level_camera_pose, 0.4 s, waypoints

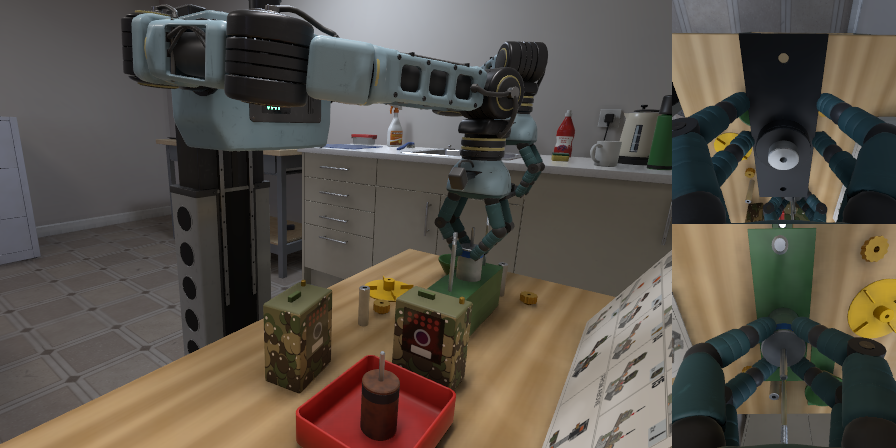R 209 180 573, 0 100 0, -78 0 62, 11, tips 19 -14 129, 19 14 130, -19 13 130, -19 -14 130. L 321 113 744, 0 100 0, 78 0 -62, 49, tips 18 32 131, 19 -33 131, -19 -33 131, -19 32 131. Base. Camera 298, 1 25 97, 100 -2 0
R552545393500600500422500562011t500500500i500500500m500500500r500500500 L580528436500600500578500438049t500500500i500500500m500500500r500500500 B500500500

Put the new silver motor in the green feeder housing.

R552551393500600500422500562000t499509496i502483492m502485493r502517492 L580528436500600500578500438034t500477495i500537487m500537486r500464487
